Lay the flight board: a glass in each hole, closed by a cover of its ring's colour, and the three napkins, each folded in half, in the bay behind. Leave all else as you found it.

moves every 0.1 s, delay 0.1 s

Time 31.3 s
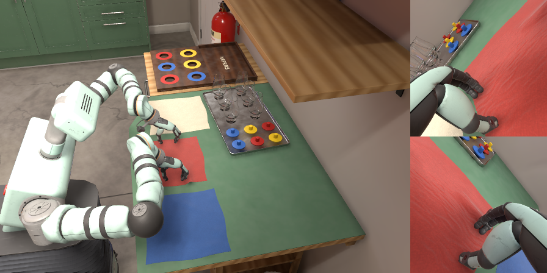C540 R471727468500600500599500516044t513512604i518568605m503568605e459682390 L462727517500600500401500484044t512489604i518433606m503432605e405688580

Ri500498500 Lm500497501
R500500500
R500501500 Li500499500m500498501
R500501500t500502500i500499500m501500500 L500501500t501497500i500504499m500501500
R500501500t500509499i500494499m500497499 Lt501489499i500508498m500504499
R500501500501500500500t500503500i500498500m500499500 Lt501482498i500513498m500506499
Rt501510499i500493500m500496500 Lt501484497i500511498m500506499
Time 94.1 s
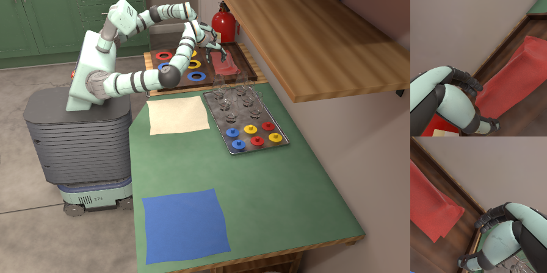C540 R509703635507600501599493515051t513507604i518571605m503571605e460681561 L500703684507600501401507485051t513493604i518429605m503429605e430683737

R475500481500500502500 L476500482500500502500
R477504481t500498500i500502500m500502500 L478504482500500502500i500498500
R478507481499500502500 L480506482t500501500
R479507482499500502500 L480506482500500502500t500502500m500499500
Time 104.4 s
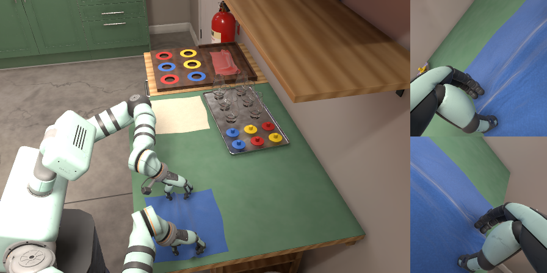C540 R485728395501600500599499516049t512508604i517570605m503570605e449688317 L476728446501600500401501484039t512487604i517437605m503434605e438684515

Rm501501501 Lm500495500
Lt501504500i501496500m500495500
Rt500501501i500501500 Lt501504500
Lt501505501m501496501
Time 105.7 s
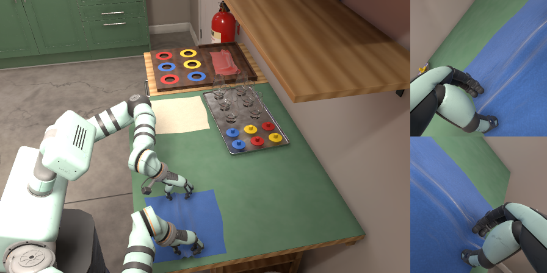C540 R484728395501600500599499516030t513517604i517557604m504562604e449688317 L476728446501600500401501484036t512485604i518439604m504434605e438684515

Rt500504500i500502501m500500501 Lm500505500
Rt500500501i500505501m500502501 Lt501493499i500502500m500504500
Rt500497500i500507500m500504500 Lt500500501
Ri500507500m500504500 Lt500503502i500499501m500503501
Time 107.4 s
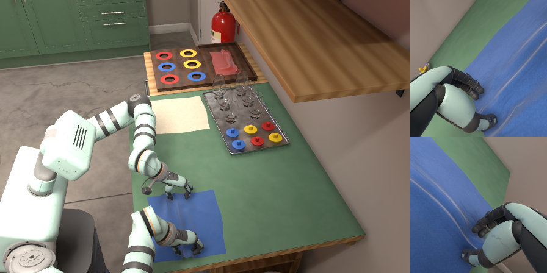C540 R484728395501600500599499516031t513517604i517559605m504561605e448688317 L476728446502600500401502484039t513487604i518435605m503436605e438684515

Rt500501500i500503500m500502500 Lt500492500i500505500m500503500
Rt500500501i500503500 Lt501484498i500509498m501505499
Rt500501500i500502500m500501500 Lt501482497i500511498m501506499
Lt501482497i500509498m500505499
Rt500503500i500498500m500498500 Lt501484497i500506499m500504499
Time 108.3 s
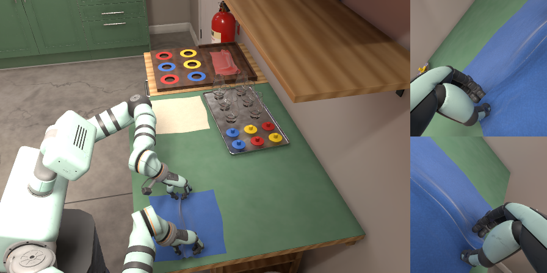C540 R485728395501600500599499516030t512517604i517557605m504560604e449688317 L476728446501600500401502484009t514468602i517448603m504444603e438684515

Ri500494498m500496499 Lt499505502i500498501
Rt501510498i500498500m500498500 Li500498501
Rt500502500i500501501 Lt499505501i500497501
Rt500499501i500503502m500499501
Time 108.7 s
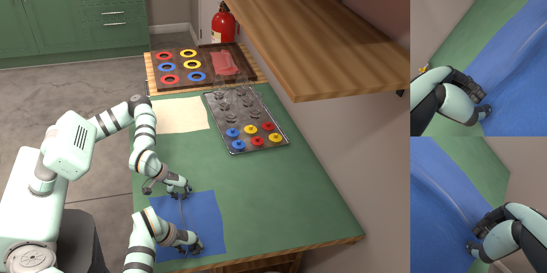C540 R485728395501600500599499516011t513530602i517551603m504557604e449688317 L476728446502600500401502484011t513470603i517448604m504445604e438684515

Rt500498501 Lt499505501
Rt500496501i500503501m500500501 Lm500500501
Rt499493502i500505501 Lt500505502i500497501m500498501
Rt499493502m500499501 Lt499506502m500499501
Rt499495502i500502501 Lt499504502i500499501m500501501
Rt499498501m500501501 Lt500501500m499500500
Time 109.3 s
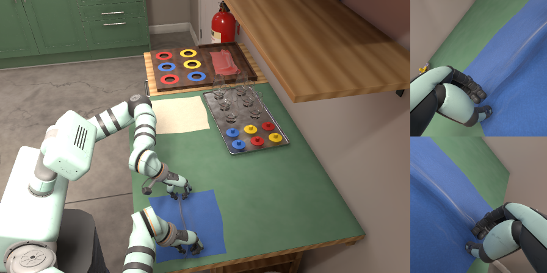C540 R485728395502600500599498516013t513529603i517553604m504556605e449688317 L476728446502600500401502484013t513472603i517446605m504445605e438684515

Rt500504499i500496499m500499500 Lt500494498i500504499m500503499
Rt501511497i500492498m500496499 Lt501488496i500508497m500505498
Rt501512496i500491497
R499501500m500495499 Li500508498
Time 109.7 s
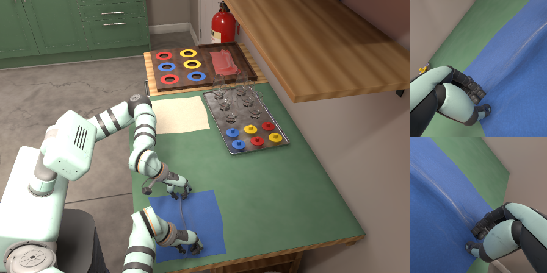C540 R485728395502600500599498516008t514532603i517549604m504556604e448688317 L476728446502600500401502483003t514464601i518449604m504449604e438684515

Rt501509497i500495499 L498500500t500496499m500502500
hold
Rt501509497m500497500 Lt500495498i500507498m500502500
Rt501509497i500494498m500497500 Lt500494498m500502500
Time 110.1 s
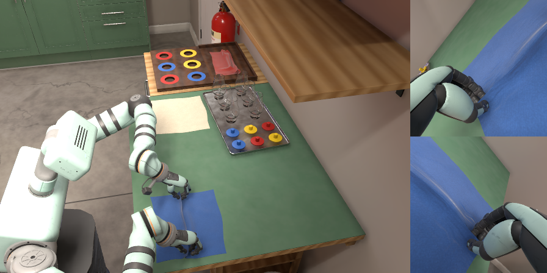C540 R485728395502600500599498516003t514534602i518548604m504552604e448688317 L476728446502600500401502483000t514463601i518450604m504451603e438684515

hold
Rt501509497i499493498m500498499 Li499507498
R499500501 Lt500493498m500503500
Ri499492498m500498500 Lm500503499
Rt501509497i500492497 Li500508497
Lt501492497i500509497m500503499
Rt501510496i500491497m500498499
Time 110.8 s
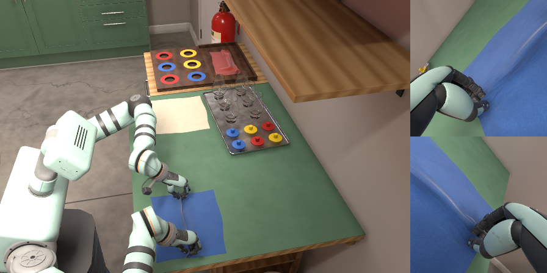C540 R485728395502600500599498516000t514536602i518548605m504548604e448688317 L476728446502600500401502483000t514463602i518451604m503452604e438684515

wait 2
R499496500 L499496500m500504499
R499492501 L499492500
R499489501 L499489501
R499487500 L498488501t500491496i499509497
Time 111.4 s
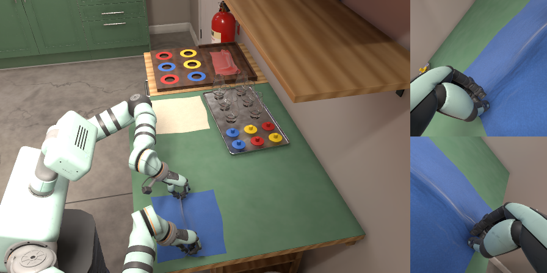C540 R485726395501600500599499516000t514536602i518547605m504547603e448687317 L476726446501600501401501484000t514463602i518452604m503452605e437682515

R498488500 L498488500
R499488500 L499487500
R500484501 L500484501
R499480502 L499480502500500499500
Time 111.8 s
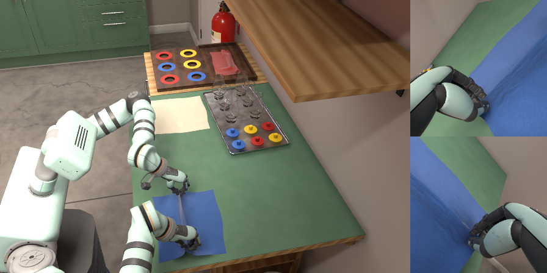C540 R485721395501600500599499516000t514536602i518547605m504547603e448684317 L476721446501600501401501484000t514464602i518452605m503452605e436678515

R498477502500500499500 L499477502t501490496
R499477502500501498500 L499477502500501499500e498496501
R499477502t501510496 L499478502500501498500
R499478502500500499500m500499500 L499479502
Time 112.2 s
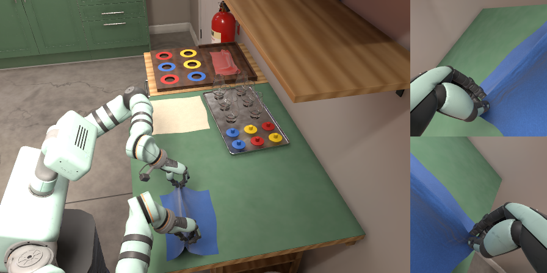C540 R485711395503600500599497516000t514536602i518547605m504547603e448680319 L476711447503600500401503484000t514464602i518452605m503452605e434674516

R499478502 L499477502
R499477502500500499500i499491497 L499477501500500499500
R499477502 L499478501
R499479503500500499500m500498500 L499479504500500499500
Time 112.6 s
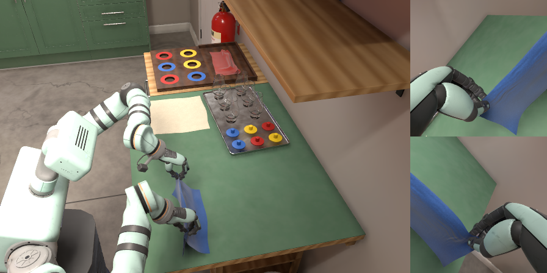C540 R485702396504600500599496516000t514536603i518547605m504547603e447676321 L476702447504600500401504485000t514464602i518452605m503452605e432669515

R497484511501500498500t501511496 L498483511501500498500
R496488519 L497488519
R496490523i499490496 L496490523
R496490524500500499500m500498499 L496491524
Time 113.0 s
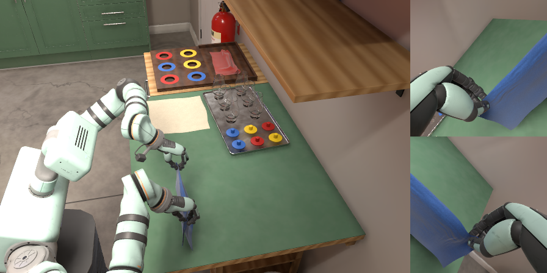C540 R484695402506600501599494516000t513537603i518547605m504546604e450672327 L476696453506600501401506485000t514464602i518452605m503452605e428668520

R496490523t501511495 L496490523500500499500
R495490522500500499500 L496490522
R495491522 L496491522
R496491522500500499500 L496491523500500499500e490508514
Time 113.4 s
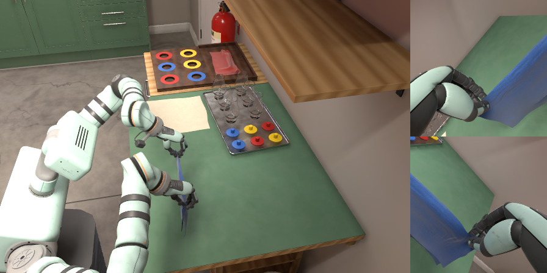C540 R483692412507600501599493516000t514537603i519547605m504546604e453667337 L475692463507600501401507485000t514464602i518452605m503452605e422669528

R496490522 L496490523e490509514
R496490522501500499500 L496490522
R496490522501500499500 L496490522501500499500
R496491520 L497491520
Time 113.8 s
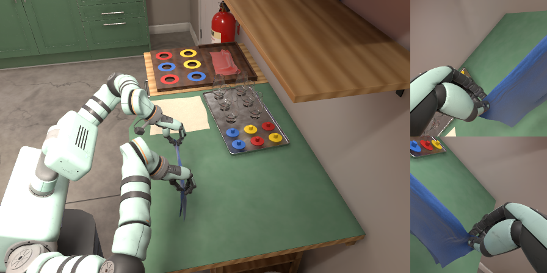C540 R482688422508600501598492515000t513537603i519547605m504546604e454663346 L474688474508600501401508485000t514464602i518452605m503452605e416671534

R497494512500500499500 L497494512
R498497503
L500498499
hold
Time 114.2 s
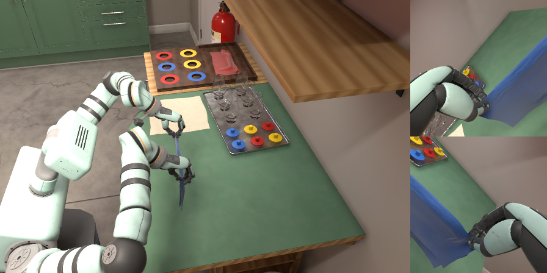C540 R481686427509600501598491515000t513537603i519547605m504546604e455662350 L473687478509600501402509485000t514464602i518452605m503452605e414671536

hold
hold
hold
hold
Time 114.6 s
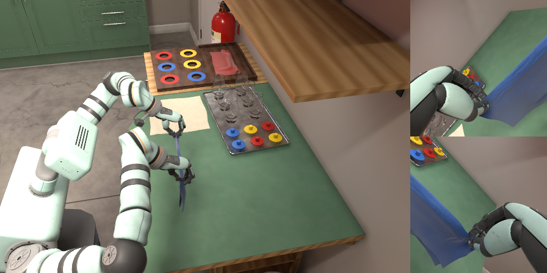C540 R481686427509600501598491515000t513537603i519547605m504546604e455662350 L473686478509600502402509485000t514464602i518452605m503452605e414671536

hold
R499499499
hold
B500503500
B501507500
B503513500
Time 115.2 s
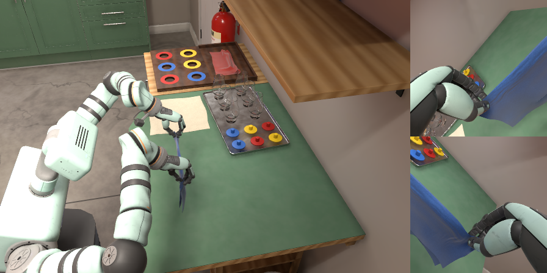C540 R481686428509600501598491515000t513537603i519547605m504546604e455662351 L473686479509600502402509485000t514464602i518452605m503452605e414671537

B504518500
B504524500
B504529500
B505533499
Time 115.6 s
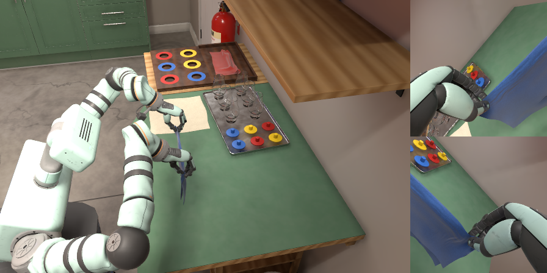C540 R482687438509600501598491515000t513537603i519547605m504546604e455662361 L474687490508600502402509485000t514464602i518452605m503452605e414671548

B507538499
L499499500 B508543500
B508547500
B508550500
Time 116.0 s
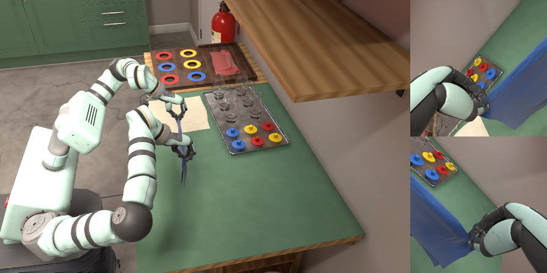C540 R482687457508600501598491515000t513537603i519547605m504546604e455662380 L474687508508600502402509485000t514464602i518452605m503452605e415671566

B509554500
B510557500
B511561499
B511564499
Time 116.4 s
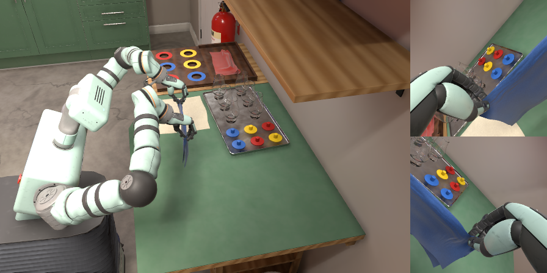C540 R482687482509600501598491515000t513537603i519547605m504546604e456662405 L475686534509600502401509485000t514464602i518452605m503452605e415671592

B511566500
B512567500
B512569499
B512571499
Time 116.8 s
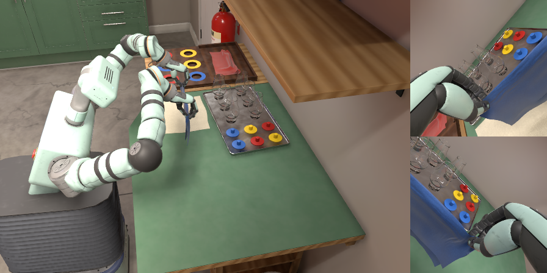C540 R483686513509600501598491515000t513537603i519547605m504546604e456662436 L476686564509600502401509485000t514464602i518452605m503452605e416671622

B512571500
B512572500
B512571500
B512571499
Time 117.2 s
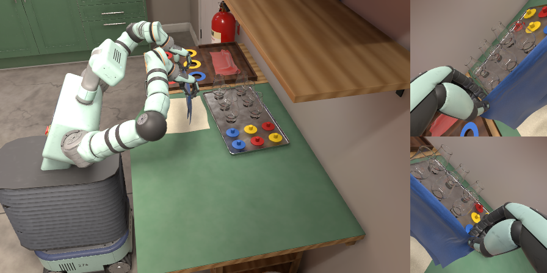C540 R484687545509600501599491515000t513537603i519547605m504546604e457662468 L476687597509600501401509485000t514464602i518452605m503452605e417671654

B512571499
B512570500
B512567500
B511565499
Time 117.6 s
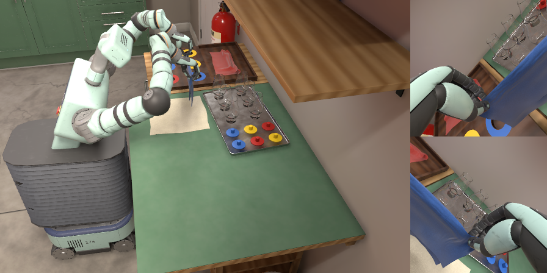C540 R485687576509600501599491515000t513537603i519547605m504546604e458662499 L477687628509600501401509486000t514464602i518452605m503452605e418671686

B511563499
B511561500
B510558500
B509554500
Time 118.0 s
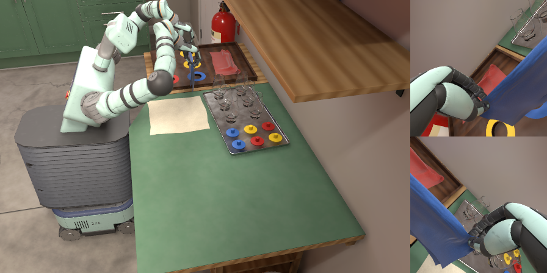C540 R486687604509600501599491515000t513537603i519547605m504546604e458662526 L478687655509600501401509486000t514464602i518452605m503452605e419671713

R499498497 B508550500
B508546499
B507542499
B506538500
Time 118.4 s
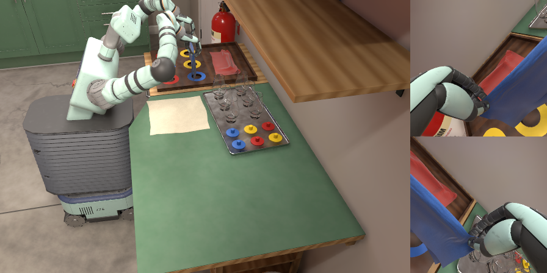C540 R486686624509600501599491514000t513537603i519547605m504546604e459662547 L479687676509600501401509486000t514464602i518452605m503452605e420671734

B506533500
B505528500
B504523500
B503518500
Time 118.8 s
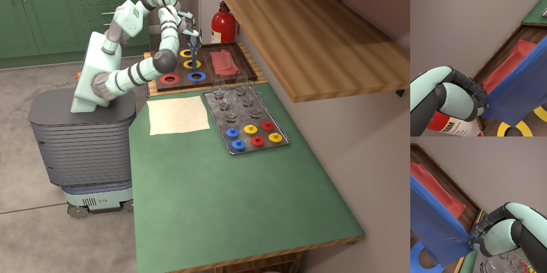C540 R487687638509600501599491514000t513537603i519547605m504546604e459662560 L479687689509600501401509486000t514464602i518452605m503452605e420671747

B502513500
B501507500
hold
hold
